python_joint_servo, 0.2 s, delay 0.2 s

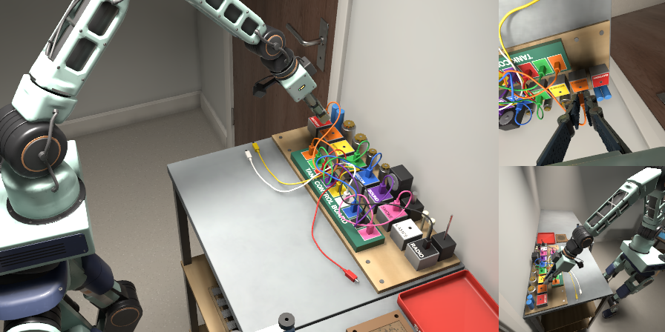R joints -23 38 -10 99 -4 11 15, 677 154 123, 54 5 -84, -10 100 -1, 11. Torso joints 398. Base. Camera 159 -909 1009, 22 71 -67, 95 -30 0
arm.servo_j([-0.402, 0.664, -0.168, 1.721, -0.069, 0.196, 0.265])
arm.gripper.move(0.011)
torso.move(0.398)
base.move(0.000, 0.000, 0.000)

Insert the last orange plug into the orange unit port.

arm.servo_j([-0.384, 0.746, -0.163, 1.650, -0.059, 0.160, 0.268])
arm.gripper.move(0.000)
